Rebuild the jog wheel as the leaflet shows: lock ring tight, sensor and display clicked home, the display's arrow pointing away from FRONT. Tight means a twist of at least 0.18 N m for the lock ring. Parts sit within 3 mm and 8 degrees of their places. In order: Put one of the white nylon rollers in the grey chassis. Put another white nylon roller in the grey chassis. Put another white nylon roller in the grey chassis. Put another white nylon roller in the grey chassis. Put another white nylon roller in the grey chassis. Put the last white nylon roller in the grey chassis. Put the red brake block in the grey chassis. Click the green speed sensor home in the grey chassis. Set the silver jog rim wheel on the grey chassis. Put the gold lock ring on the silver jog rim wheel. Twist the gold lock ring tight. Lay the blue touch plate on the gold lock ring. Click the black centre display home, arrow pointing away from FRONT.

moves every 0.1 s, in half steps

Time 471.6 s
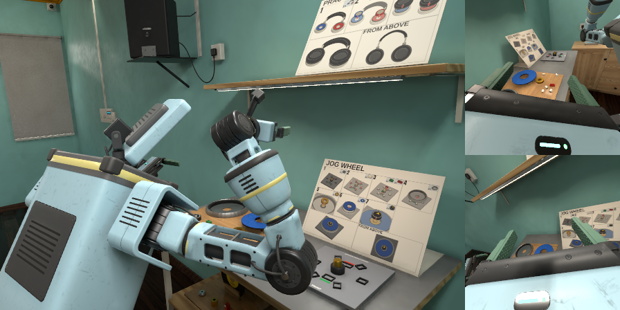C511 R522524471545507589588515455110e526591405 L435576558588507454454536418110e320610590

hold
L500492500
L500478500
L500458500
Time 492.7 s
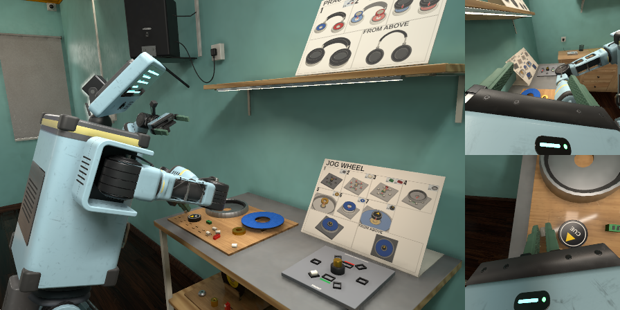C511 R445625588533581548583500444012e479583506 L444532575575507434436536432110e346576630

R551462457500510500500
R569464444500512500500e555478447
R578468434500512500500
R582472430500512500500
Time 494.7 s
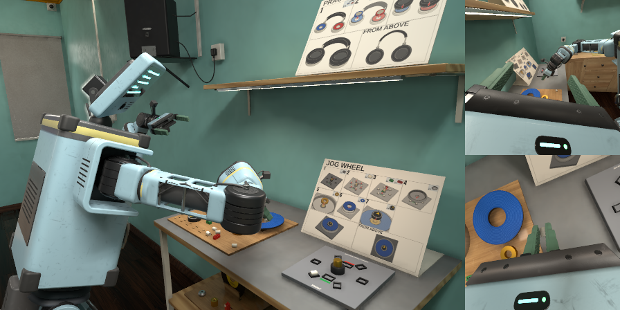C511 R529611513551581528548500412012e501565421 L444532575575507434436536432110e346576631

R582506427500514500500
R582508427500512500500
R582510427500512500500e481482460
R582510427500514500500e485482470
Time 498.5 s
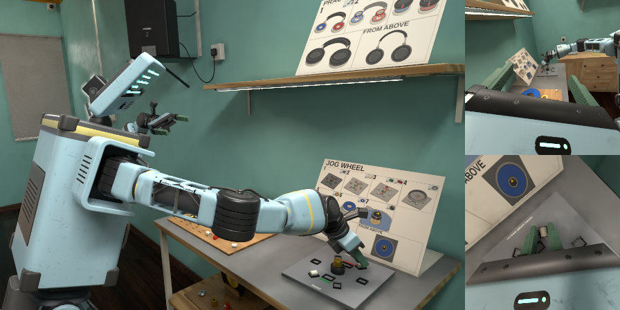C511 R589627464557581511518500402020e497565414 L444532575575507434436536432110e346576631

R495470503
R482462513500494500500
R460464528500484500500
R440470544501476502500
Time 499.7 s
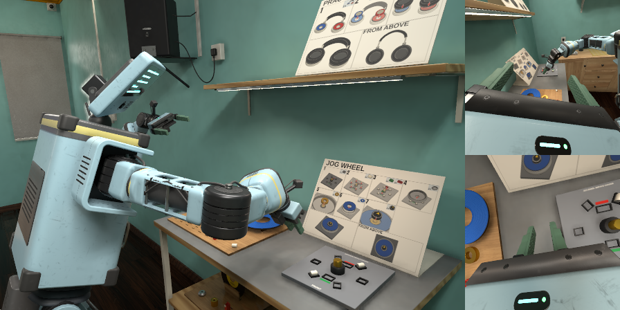C511 R544613496542582538567500426029e493559404 L444532575574507434436536432110e346576630

R404500565499466503500e509504511
R406498566498468501500
R408500565498468501500
R405500564498466501500
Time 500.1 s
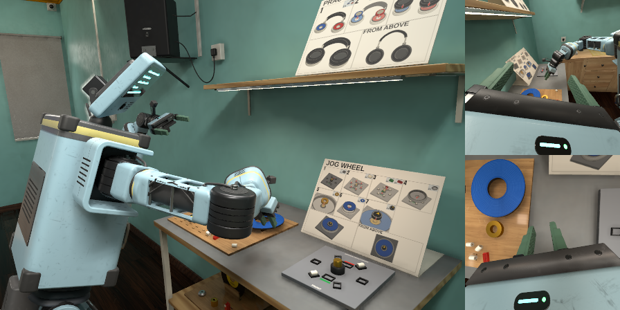C511 R524613510531583546583500444029e495561408 L444532575575507434436536432110e346576631

R405504564499466503500
R405508564499468503500
R405510564500468500500e520518551
R404512562500468500500e521518557
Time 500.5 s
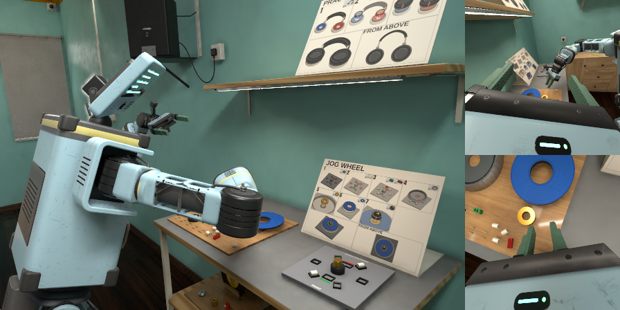C511 R504615524519584552594500466029e500565418 L444532575575507434436536432110e346576631

R408514560498468501500e520522562
R409520558498468501500e516528567
R416520555500470500500e513524566
R431524545498476501500
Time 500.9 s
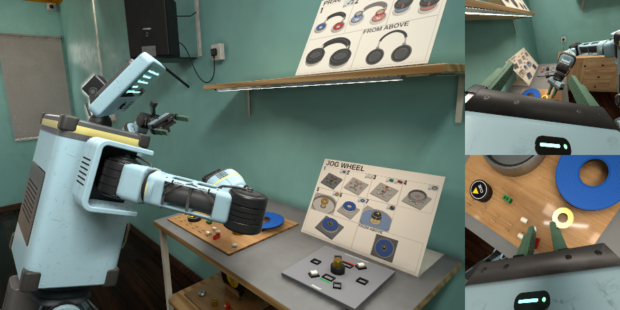C511 R485619536507584553599500488029e503570432 L444532575575507434436536432110e346576631

R452522533498482501500
R472516519500490500500
R488512507
R497506502
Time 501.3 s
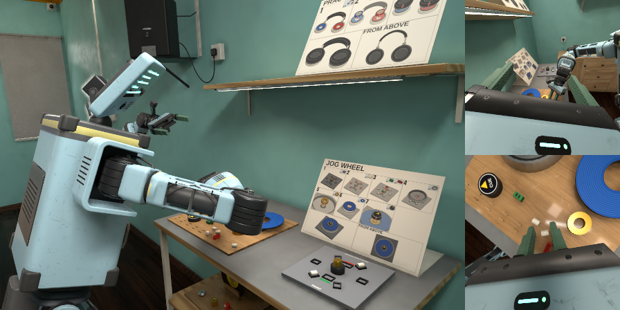C511 R480622540504585553600500494029e504574438 L444532575575507434436536432110e346576631

hold
R500502500
hold
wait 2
R501508497501498502500
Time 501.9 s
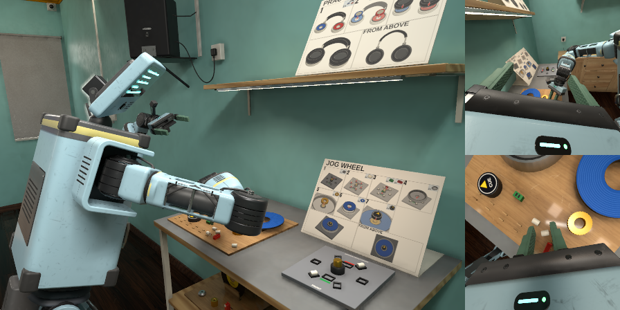C511 R480623540503584554600500494029e504574438 L444532575575507434436536432110e346576631

R500516496
R500526496
R501528497
R502524499
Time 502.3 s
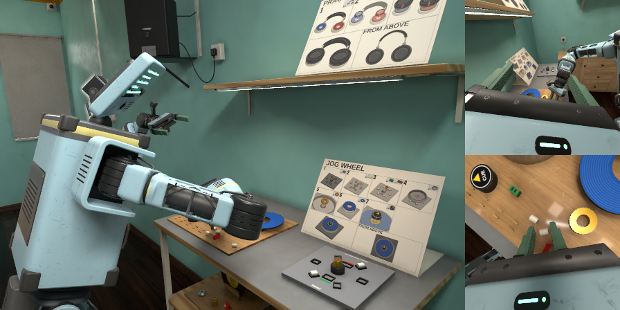C511 R480628539502584554600501495029e503576437 L444532575575507434436536432110e346576631

R500516500
hold
R500502500
hold
R500502500500500500470
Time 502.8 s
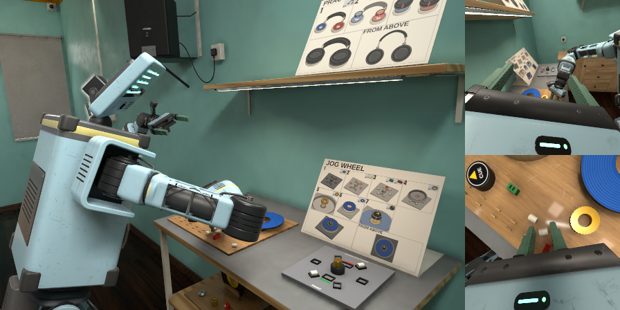C511 R480630539502584554600500495029e502577437 L444532575575507434436536432110e346576631

hold
hold
hold
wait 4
R500494500
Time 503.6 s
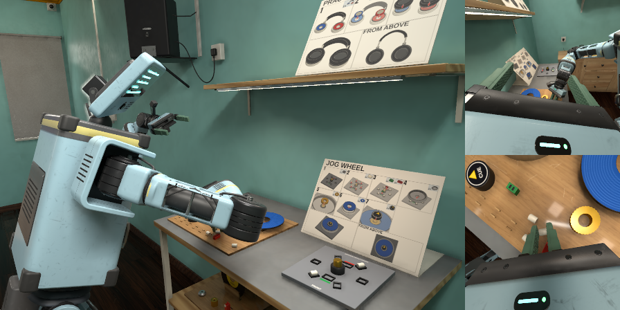C511 R480630539502584554600500495017e502577437 L444532575575507434436536432110e346576631

R502486499
R506476499500502500500
R513468495500504500500
R535464484500508500500
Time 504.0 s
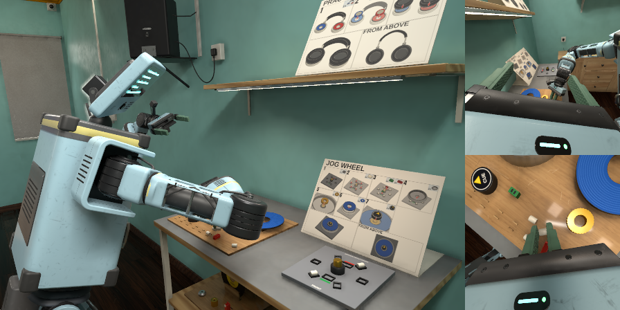C511 R481625539503584554600501493017e503575436 L444532575575507434436536432110e346576631

R557464471500514500500e500464461
R576468460500520500500e496462449
R584474454500522500500e490468443
R589478446500524500500e485472439
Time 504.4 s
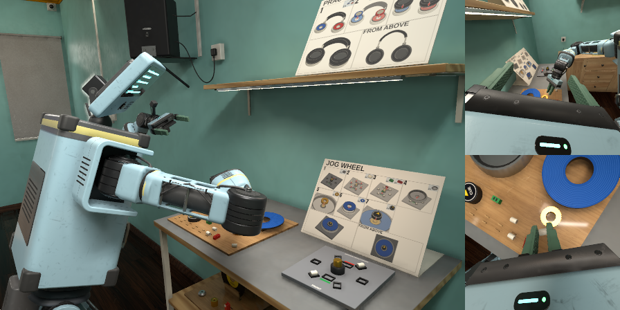C511 R496618531510584553598501480017e502568426 L444532575575507434436536432110e346576630

R587482443500524500500
R587486438500524500500
R583488436500524500500
R584490433497524499500
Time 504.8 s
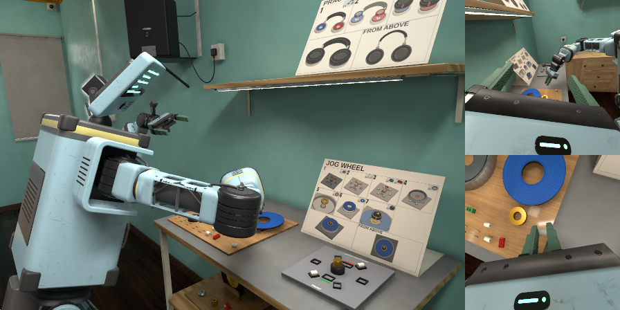C511 R514615517519584551593501463017e498563413 L444532575575507434436536432110e346576630

R583492431497524499500
R579496429500524500500
R578498427500524500500
R577502425500524500500
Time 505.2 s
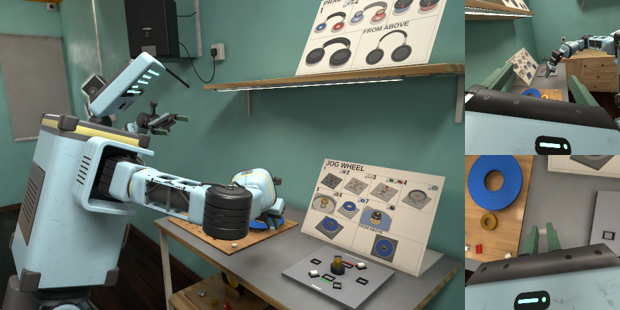C511 R531614502528584546585501447017e493560404 L444532575575507434436536432110e346576630

R573506423499524498500
R569510420499524498500
R565514421500524500500
R561520421500522500500
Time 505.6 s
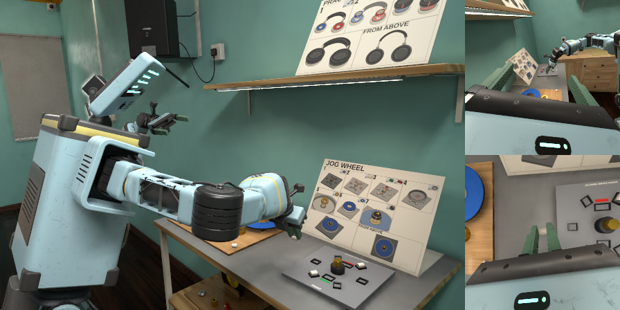C511 R546615485536584540574500433017e488557398 L444532575575507434436536432110e346576630

R550524427500520500500
R534526443500516500500
R521524460500512500500
R510516481
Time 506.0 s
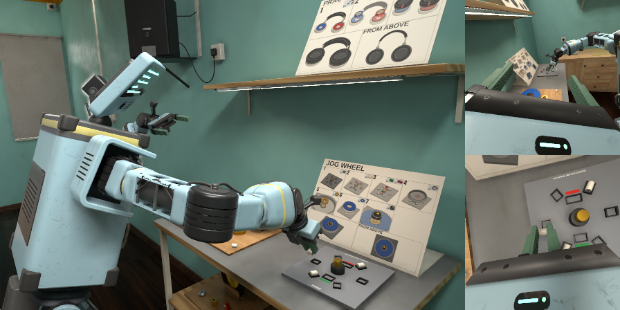C511 R554621472540584536566501425017e486556395 L444532575575507434436536432110e346576630

R503508494
R500504500
hold
hold
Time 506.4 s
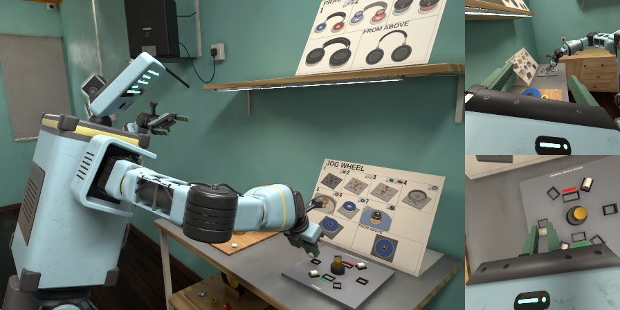C511 R555622472541584535565500424017e485556395 L444532575575507434436536432110e346576630

R500500500
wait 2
R505504504
R512508509
R518514515
R517518518e516508520
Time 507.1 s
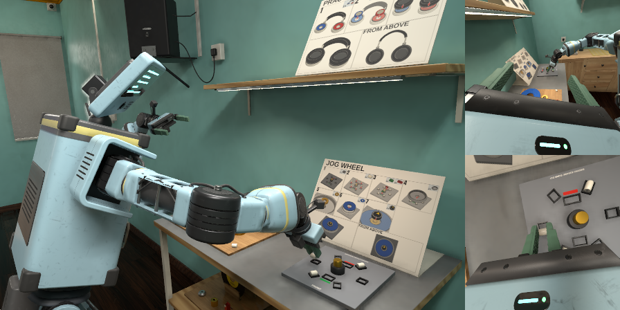C511 R557624473540584535565500424017e487558397 L444532575575507434436536432110e346576630

R511520512
R507516505
R500516500
R500510500
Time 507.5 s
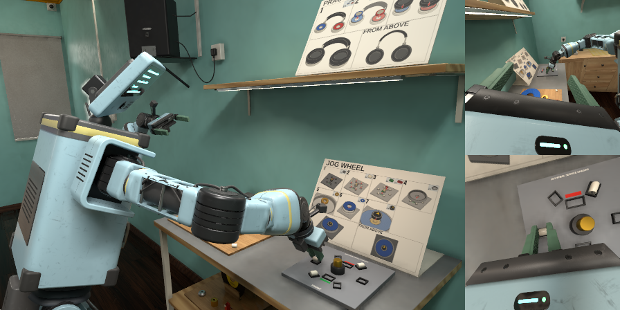C511 R559627475541584535565500424017e489559399 L444532575575507434436536432110e346576630

hold
hold
hold
hold
R500502500500500500510
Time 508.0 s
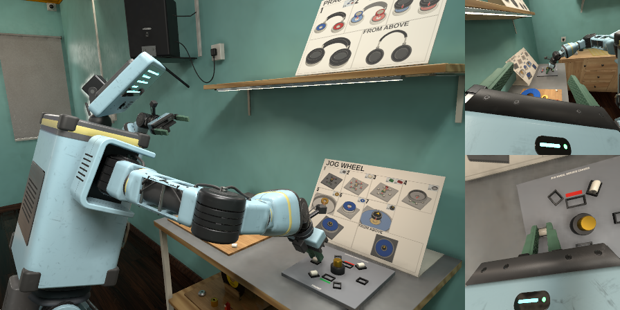C511 R559628475541584535565500424017e489559399 L444532575575507434436536432110e346576630

R500502500500500500508
hold
hold
R500496500
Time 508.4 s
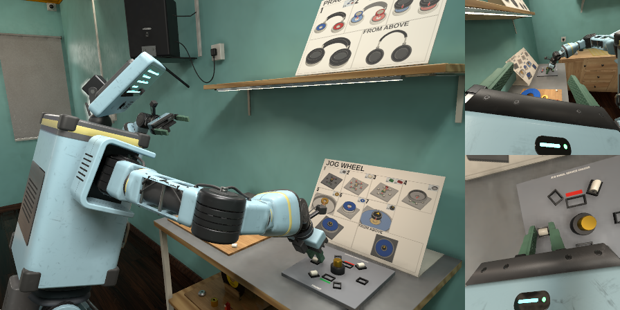C511 R559628475541584535565500424025e489559399 L444532575575507434436536432110e346576630

R500490500
R499480503
R499472505
R489466518
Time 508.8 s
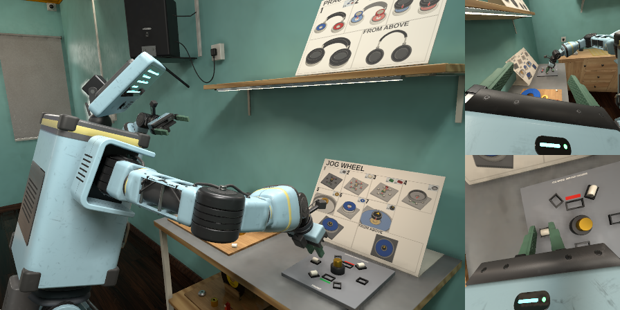C511 R558623476541584535565500424025e489558399 L444532575575507434436536432110e346576630

R476464539
R462466559500500500509
R450472573
R441478578500498500500
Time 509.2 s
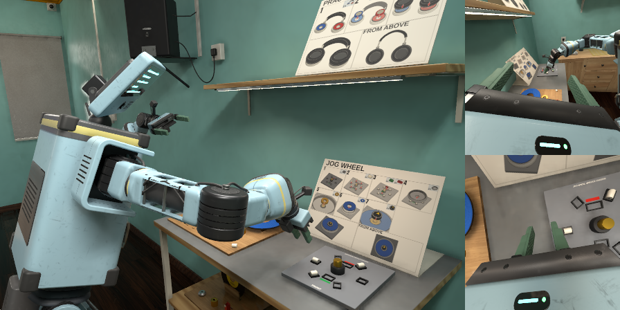C511 R549617489540584536565501424034e491559402 L444532575575507434436536432110e346576630

R434482578
R430486575e523506535
R429488573501500497500e525508543
R427492573e525514548
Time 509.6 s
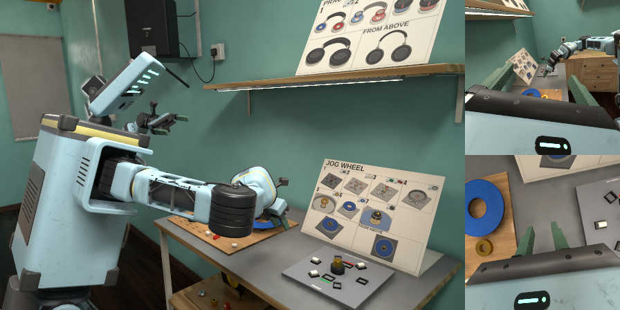C511 R534614505541584536566500425034e496561410 L444532575575507434436536432110e346576630

R423496570500498500500e526518552
R425496569e524518558
R422500566e524520565
R421502567e522522570
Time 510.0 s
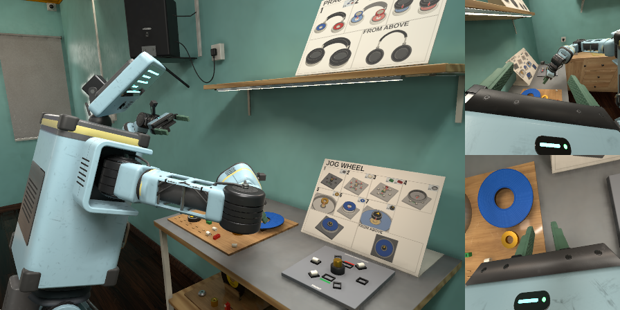C511 R518614520540584536567500425034e501565422 L444532575575507434436536432110e346576630

R419506563500498500500e519524577
R419506563e516524579
R415510561e511528586
R416512558e505532589
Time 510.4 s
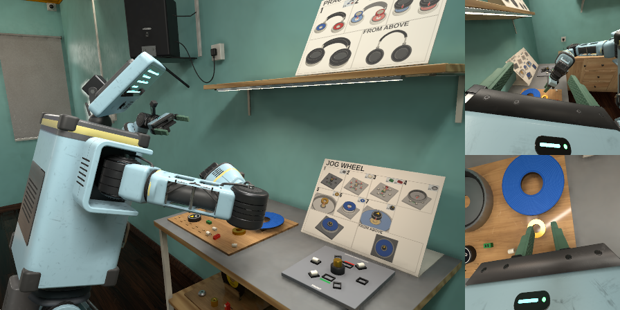C511 R500615533540584536567500426034e505570439 L444532575575507434436536432110e346576630

R416514555e501530590
R416520551500498500500e493530587
R419522544e487530581
R430524534e485528566
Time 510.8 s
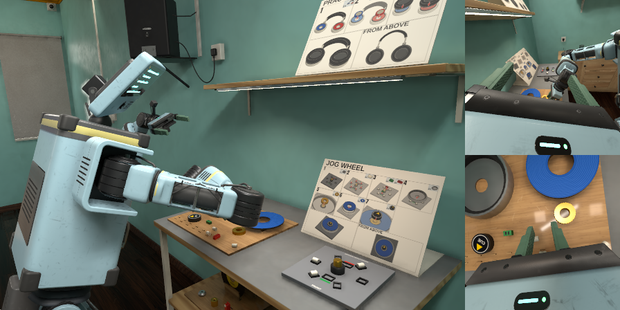C511 R483620544540584537568500427034e503577458 L444532575575507434436536432110e346576630

R449522523
R473516513
R489512504
R498506501
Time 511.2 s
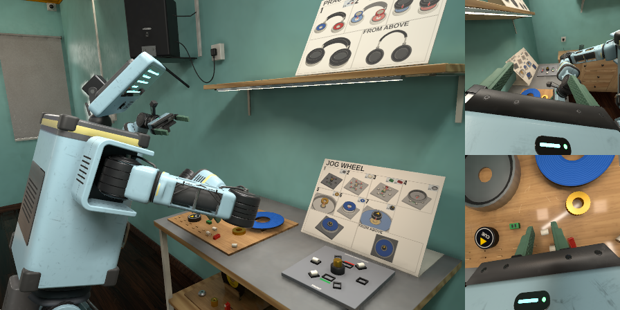C511 R477623546540584536568499427034e501581465 L444532575575507434436536432110e346576630

R500504500
hold
R500500500
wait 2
R500508500501498502500
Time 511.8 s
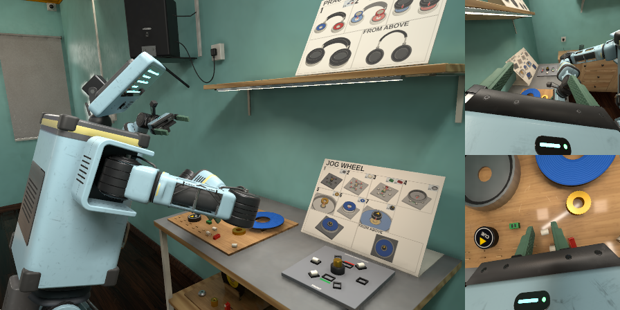C511 R477623547540584537568500427034e501581465 L444532575575507434436536432110e346576630

R500516500503496501500
R501524497
R499528498500498500500
R500524500
